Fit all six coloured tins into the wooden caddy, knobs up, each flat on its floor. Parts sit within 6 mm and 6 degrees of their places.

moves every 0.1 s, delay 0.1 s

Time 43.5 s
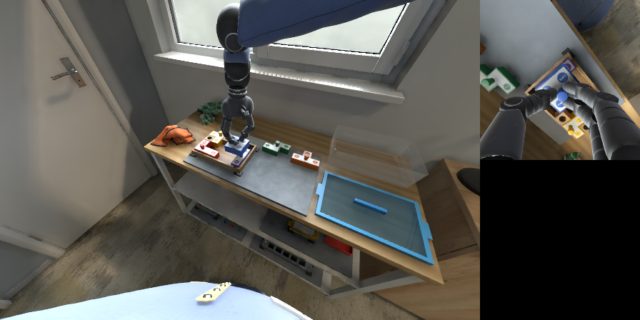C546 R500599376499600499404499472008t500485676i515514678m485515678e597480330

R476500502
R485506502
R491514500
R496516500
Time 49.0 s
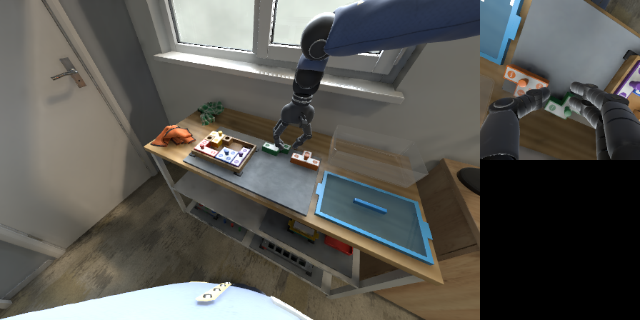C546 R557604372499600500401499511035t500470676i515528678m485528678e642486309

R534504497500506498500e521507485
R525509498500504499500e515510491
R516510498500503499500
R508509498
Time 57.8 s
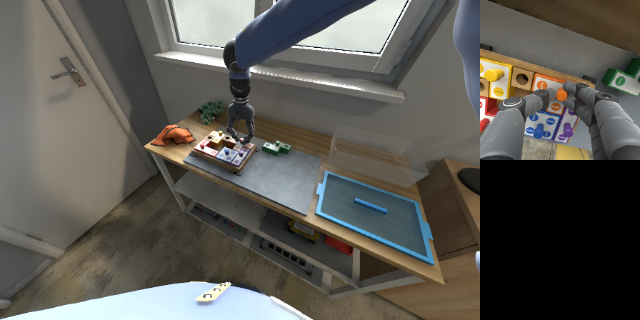C546 R506616396501600498596498473010t500482676i515514678m485516678e577475331

R500491499500501500500t500496500i500506500m500505500
R507485499500505500500t500488500i500513500m500512500
R515481499501511500500t500490500
R527483498501521500500
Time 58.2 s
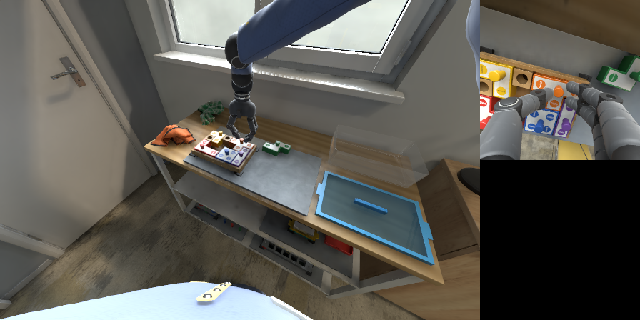C546 R509611396501600498595498468026t500474677i515523678m485523678e580473330

R539487497501529500500m500503500
R549493496501535500500
R552497496500539500500e548509491
R549500495500537500500e543509490
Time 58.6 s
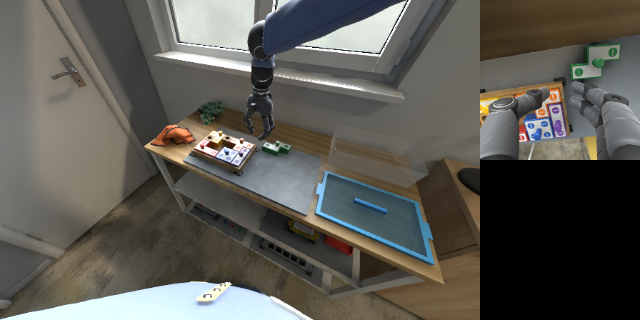C546 R527607395500600500569500428036t500470676i515528678m485528678e597473326

R542499496500532500500
R532499497500525499500
R524499498500519499500
R514502499500512499500
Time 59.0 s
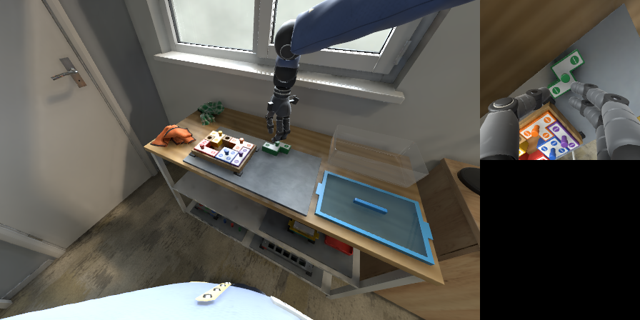C546 R544607394500600500531500405036t500470676i515528678m485528678e614476321

R508505499500506499500
R503504499500503500500
R500501499500501500500
hold
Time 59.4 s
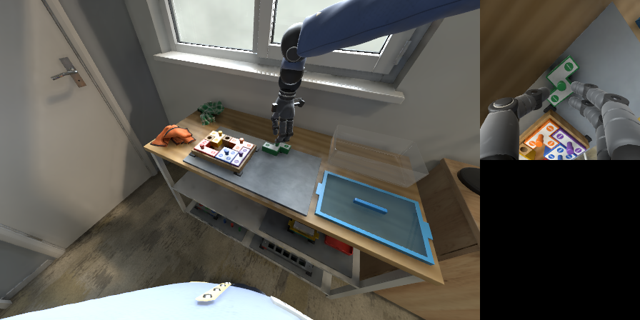C546 R548609393499600500521500402036t500470676i515528678m485528678e619479320

R498499499
hold
hold
R500502500t500504500i500496500m500495500
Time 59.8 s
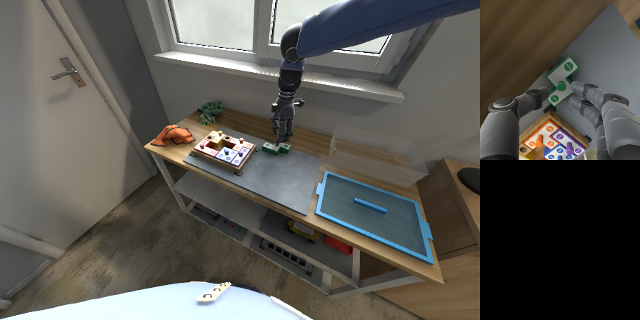C546 R548609393500600500522500402036t500470676i515528678m485528678e619479320

R501506500t500505500
R500511500500500499500i500495500m500495500
R500513500t500505500i500495500m500495500
R499513500t500505500i500496500m500495500
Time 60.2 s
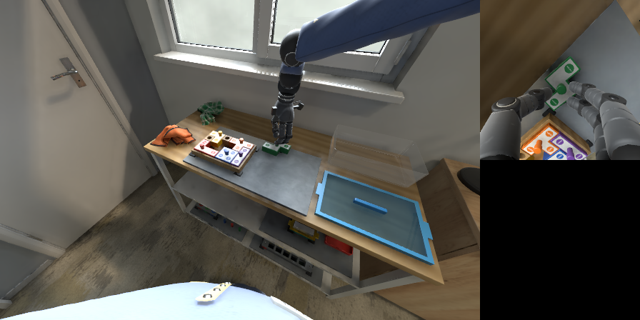C546 R548613394500600500522500402027t500475676i515524678m485524678e619480321

R499511499i500495500m500495500
R499508499t500505500i500495500m500495500
R499504499t500505500m500495500
Ri500495500m500495500e498500501
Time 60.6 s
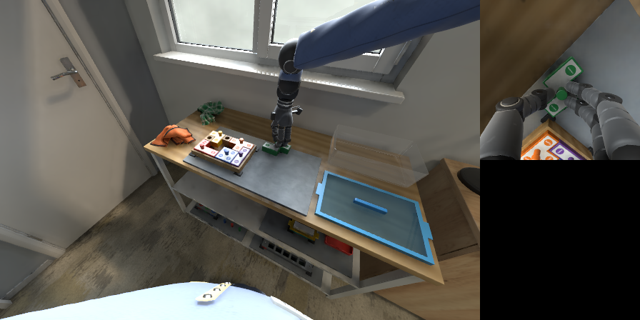C546 R549618394501600500522500402016t500480676i515519678m485518678e619484323

Rt500505500i500495500m500495500
Rt500499500i500495500m500499500
Rt500504499i500498499m500497499
Rt500508496i500495497m500494497
Rt500511496i500494497m500493497
Rt500508497i500495498m500495498
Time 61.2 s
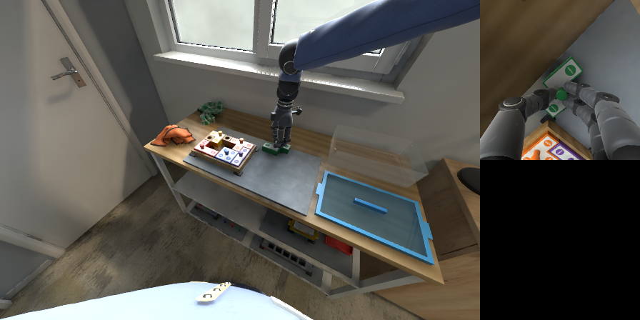C546 R549618394501600500522500402009t500483676i515516678m485514678e618483323

Rt500508497i500494498m500494498
R499498499t500508497
R499494499t500509497
R498488500m500493498
R492479499
